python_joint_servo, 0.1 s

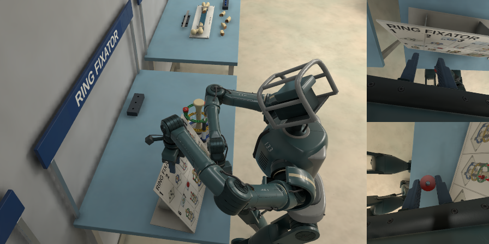R joints 95 6 -92 107 -82 68 -11, 296 124 94, -11 32 -94, 93 37 1, 29. L joints 134 34 -112 86 -55 98 38, 461 185 299, 0 0 -100, -16 -99 0, 36. Torso joints 351. Base. Camera 270 914 1245, 15 -71 -69, -98 -18 -3
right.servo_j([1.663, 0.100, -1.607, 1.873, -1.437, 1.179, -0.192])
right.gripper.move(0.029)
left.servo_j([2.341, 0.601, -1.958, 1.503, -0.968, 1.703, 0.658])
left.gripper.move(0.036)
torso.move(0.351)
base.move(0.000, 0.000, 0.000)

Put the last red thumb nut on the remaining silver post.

right.servo_j([1.678, 0.260, -1.556, 1.979, -1.358, 1.240, -0.334])
right.gripper.move(0.000)
left.servo_j([2.341, 0.600, -1.958, 1.503, -0.968, 1.704, 0.658])
